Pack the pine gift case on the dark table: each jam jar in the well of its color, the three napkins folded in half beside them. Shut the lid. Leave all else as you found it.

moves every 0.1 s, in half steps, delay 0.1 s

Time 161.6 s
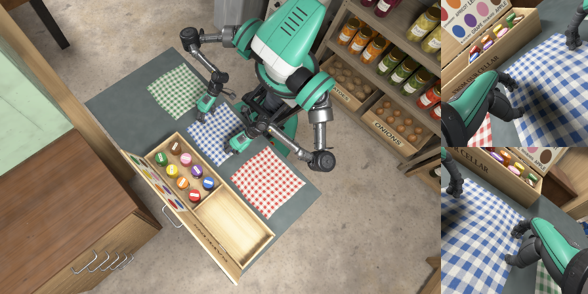C568 R495815416507599492428500431047t515516625i524578625m506577625r490540566l479539560e470788511 L526815378494599508581500558046t515484624i524422625m506423624r490459566l478461560e622797354

R500506500502500498500 L500506500
Rt500499500 Lt500499500m500498501
R500506500502500498500m500502501 Lt500499500m500498502
Lm500497502
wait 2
Lm500496502
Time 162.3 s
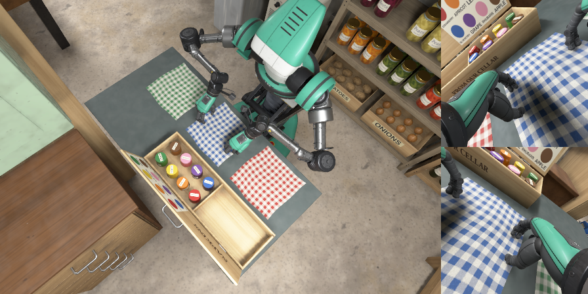C568 R495815416507599493428500431046t515516624i524578625m506577625r490540566l479539560e470788511 L526815378494599509582500557047t515485624i524422625m506424625r490459566l478461560e622797354

R500508500500500500500 L500508502500500500500
Rm501502502 L500508502500500502500
R500508502500500500500
Lm501495502
R500510500m500503502
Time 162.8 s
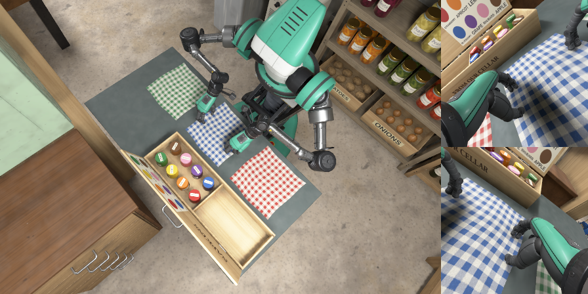C568 R495815416507599492428499431046t515516624i524578625m506577625r490540566l479539560e470788511 L526815378493599508582502558046t515484624i524422625m506423625r490459566l478461560e622797354

Rt500500501
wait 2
Rt500505500i500495500m500495500 L498508500500500498500t500495500i500505500m500504500
R500510500 Lm500505500
R500508500t500505500i500495500 Li500505500m500505500
Rt500506500i500495500m500499500 L500508500502500500500t500499500i500505500m500505500
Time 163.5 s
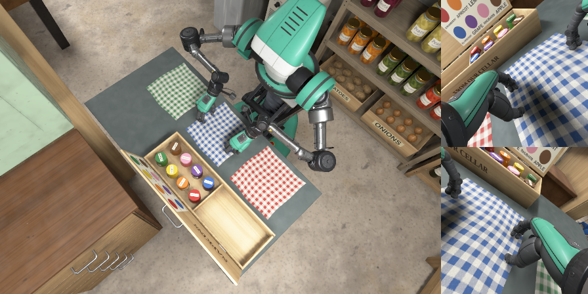C568 R495815416506599492427499431043t515517625i524574625m507577626r490540566l479539560e470788511 L526815378493599507582502558044t515484624i524426625m506424625r490459566l478461560e622797354

Rt500506500i500495500 Li500505500m500505500
R502508500t500506499i500495500 Li500505500m500506500
Rt500507499i500495500 Li500505500
Rt500507499i500495500m500499500 Li500505500m500506500
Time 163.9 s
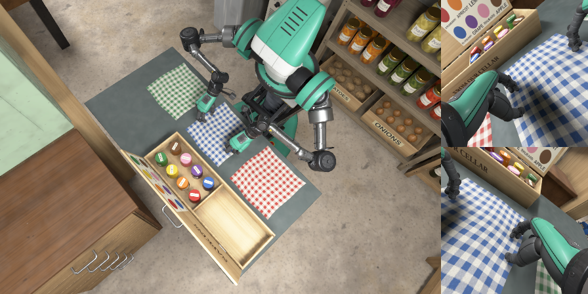C568 R495815416507599492428499431038t515519625i524569625m507577625r490540566l479539560e470788511 L526815378492599507582502558041t515484625i524432625m507426626r490459566l478461560e623797354

Ri500495500 Li500505500m500506500
Rt500505500i500495500 L502508502i500505500m500507499
Ri500495500 Li500505500
Rt500506500i500495500 Li500505500m500507499
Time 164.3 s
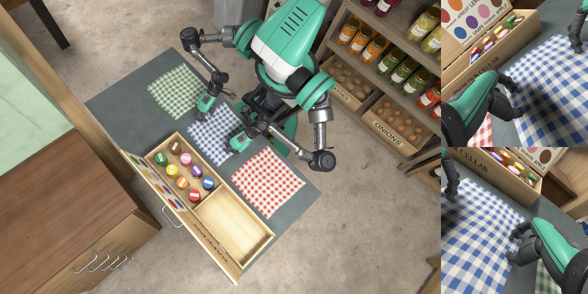C568 R495815416507599492427499431032t515523625i524563625m507577625r490540566l479539560e470788511 L526815378492599507582502558037t515484625i524437625m507427626r490459566l478461560e623797354

Rt500506500i499495500 Li500505500m500506500
Rt500502499i499494500m499500500 Li500506500
Ri500494500 Li500506500m499506500
Ri500494500 Li500506500m499506500
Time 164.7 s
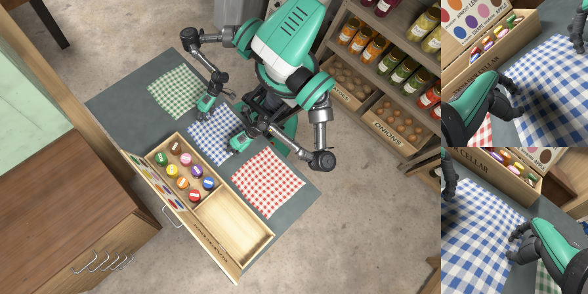C568 R495815416507599492428499431028t515524625i524557626m507578625r490540566l479539560e470788511 L526815378492599507582502558030t515483624i524444626m507432626r490459566l478461560e623797354

R500506500i500494500 L500510502i500506499m499507499
Rt500501500i500494499 L502510502i500506499
Rt500506499i499496498m500498500 Lt500492499i499503499m500504498
R500508500t501517496i498493497m500492499r500500498l500500498 Lt501481497i498506498m500509497r500500497l501499498
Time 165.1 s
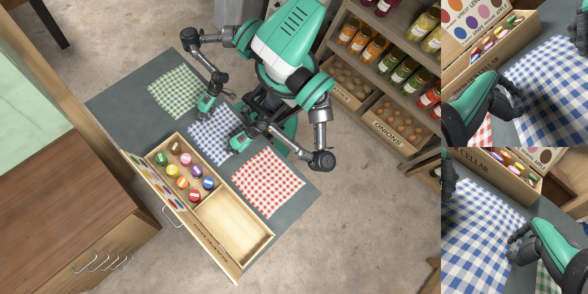C568 R495815416507599492428499431025t515524624i524551626m506577625r490540566l479539560e470788511 L525815378492599507582503558026t515483624i524450625m506434626r490459566l478461560e622797354

Rt502528491i497491495m500487497r500500497l501500497 L502508502t502471493i496510495m499514494
Rt503526491i497491496m500486497 Lt503469491i496512494m499513494l501499497
Ri497491496m500488497r500500497l501501497 Lt502478492i497510495m499510496r500500497l501500497
R500500500500500500500t503515494i496489495m500492498r500500497 L500500500t500509503i502496502m501494505r500500502l500501502
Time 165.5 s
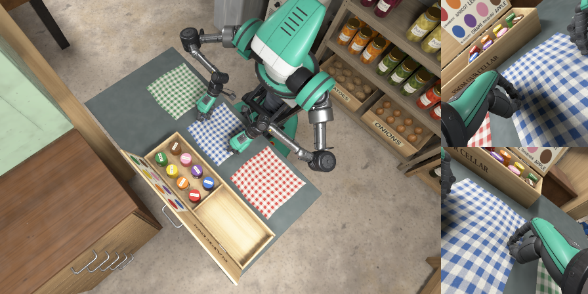C568 R495816416506599492428499431004t515538621i523545623m506571623r490540564l479539558e470788511 L526816378493599508582501558000t515466622i522457623m506445622r490459564l479460558e623798354

Rt504515494i496488494m500495499l500500498 Li502497501m501495506
Rt504515494m500496499r500500497l500500498 Lm501497505
R500500500t505514495m500496500l500500498 Lm500501502
Rr500501497l500501498 Lm500502501
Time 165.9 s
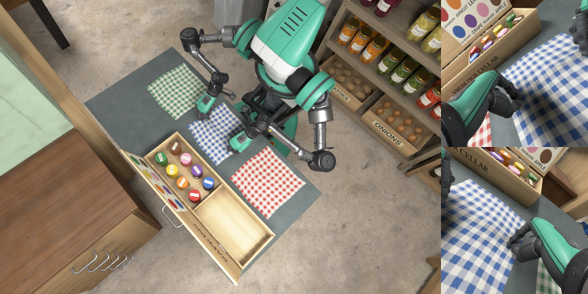C568 R494816416506599492428499431000t513545619i523544623m506561621r490540561l479540555e470788511 L526815378493599508582501558003t515468623i523454624m506446624r491460565l479461559e622797354

Rt502487505i501506502m500503504r500500502l500500502 Lt500497501i500497501m500498501
R500498500t503479505i501521502m500504504r500500507l500499506 L500500502t500499501i500482502m500486501
R500492500t504476505m500505504 L502494502i499486500m500483500
R500484500t502487503i500516501m500504503r500501504 L500486500i500486500m500484500
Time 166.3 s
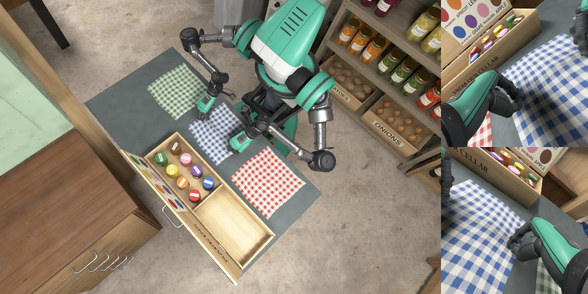C568 R495815416506599492428499431002t514539622i524549625m506562624r490540561l479540555e470788511 L526815378493599508582501558008t515470625i524449625m506445625r490459566l479461559e622797354

R500480500t500498500i499510500r500500502 L500480500i500494500m500496500
R500476500t499504499i500504500m500499499 L500478502t500501500m500503501
R502476500t499504499i500501500 L500480502m500505500
R500482500i500498501 L500486500
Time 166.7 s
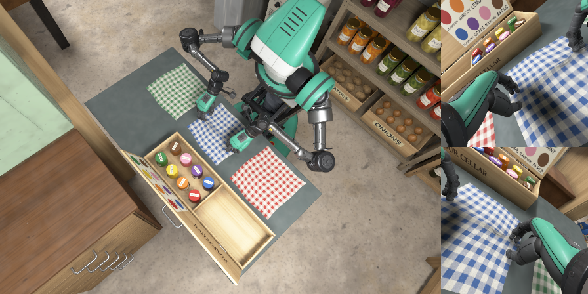C568 R494811416506599492428499431024t516527625i523566625m506566627r490540566l478539559e470787510 L526811378493599508582501558022t515471625i524436625m506432625r490459566l479461559e621796354

Ri500498500
L500498500
hold
hold
hold
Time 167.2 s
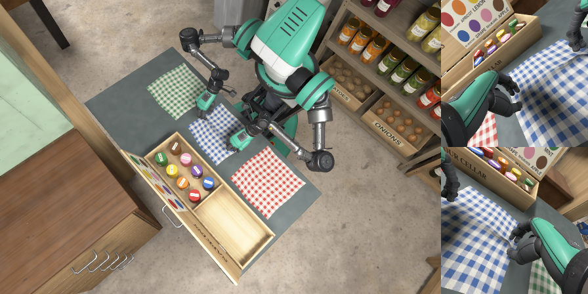C568 R494809416506599492428499431020t515529624i524564625m506565625r490540566l478539559e470786509 L526809378493599508582501558021t515471625i524436625m506435625r490459566l479461559e620796354

hold
R502502500
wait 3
Li500499500
Lt500506501i499491502m500505496
Lt499520502i497477503m499517482
Lt500533500i495467500m499522465
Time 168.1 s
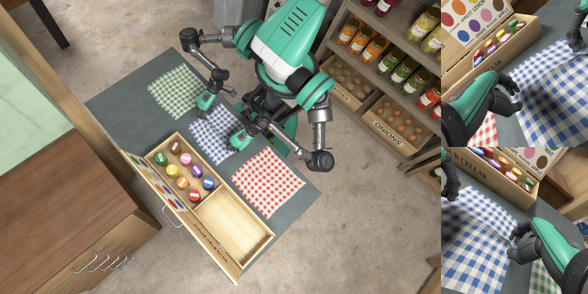C568 R495810416506599492428499431020t515529624i524564625m506565625r490540566l478539559e470786509 L526810378493599508582501558022t515472625i524434626m506436624r490459566l479461559e620796354

Lt500534497i495468496m500515458
Lt501524496i494480495m501504468
Lm501499484
Lm501500494
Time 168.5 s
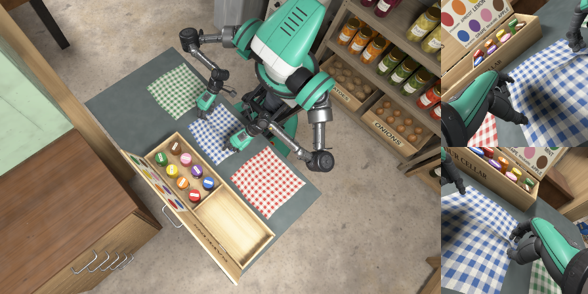C568 R495810416506599492428499431020t515529624i524564625m506565625r490540566l478539559e470786509 L526810378493599508582501558066t515508624i518397625m506457580r490459566l479461559e620796354

hold
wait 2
Ri500501500
Rt500494501i500509502m499495497
Rt499480503i497523503m499482482
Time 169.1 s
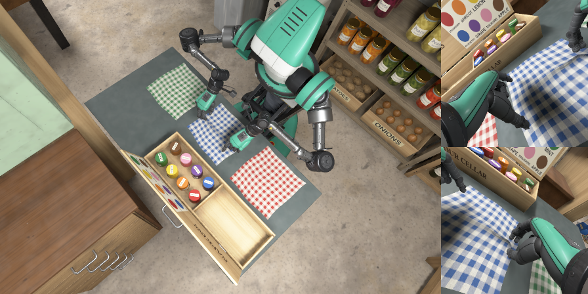C568 R495810416506599492428499431021t515529624i524565625m506565625r490540566l478539559e470786509 L526810378493599508582501558072t515512623i516394624m507457574r490459566l479461559e620796354

Rt500467501i496532501m499480465
Rt501465498i493531497m500485455
Rt501476496i495520496m501496468
Ri495509497m501499487
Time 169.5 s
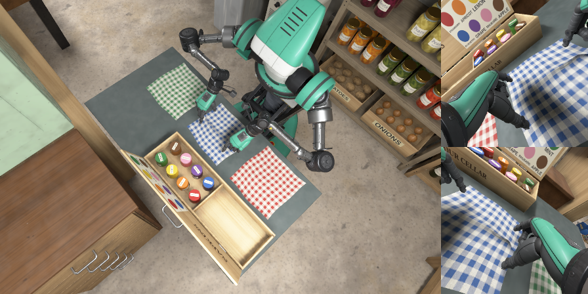C568 R495810416506599492428499431061t515495625i519600626m505543584r490540566l478539559e470786509 L526810378493599508582501558072t515512623i516394624m507457574r490459566l479461559e620796354

Rm500500495
Rm500500497
hold
hold
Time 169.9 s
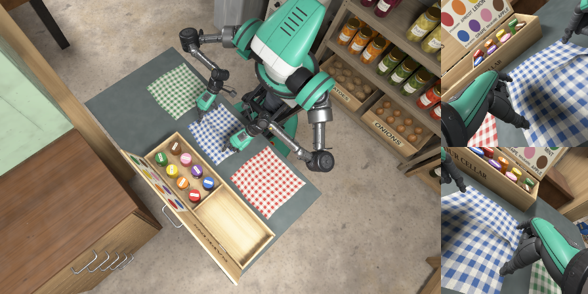C568 R495810416506599492428499431071t515488623i515605624m506544574r490540566l478539559e470786509 L526810378493599508582501558072t515512623i516394624m507457574r490459566l479461559e620796354

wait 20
Rt500504501i500496501 Lt500490502i500511502
Rt500510501i500490501 Lt500485502i500516502
Rt500512501i500489501 Lt500484501i500517501
Rt500513500i500487500 Lt500489500i500512500
Rt499512500i500489500 Lt500492500i500505500
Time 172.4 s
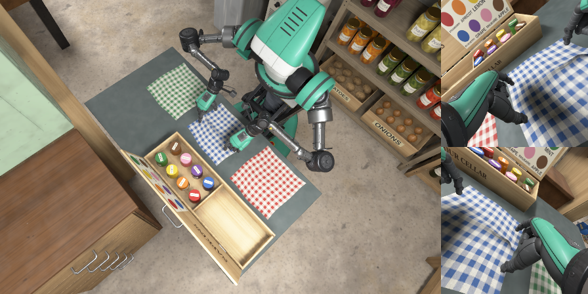C568 R495810416507599492428499431058t516497624i515596625m506544574r490540566l478539559e470786509 L526810378493599508582501558051t515499625i516409626m507457574r490459566l479461559e620796354

Rt499506501i500493501 Li500503500
Rt500503500i500498500 Lt500493500i500506500m500500499
Rt500506500i500495500 Lt500501500i500501500m499500500
Rt501517499i501484499m500500498r500500498l500500498 Lt500497500i500505500
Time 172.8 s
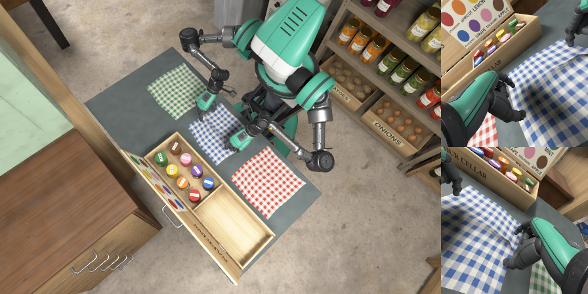C568 R495810416507599492428499431043t515506625i515586626m506544574r490540566l478539559e470786509 L526810378493599508582501558039t515491625i516416625m507457574r490459566l479461559e620796354

Rt500499500i500499500m500500501r499500500l500500501 Lt500502500i500498500
Rt500498500m500500501
Rt499493500m500500501r500500501
hold
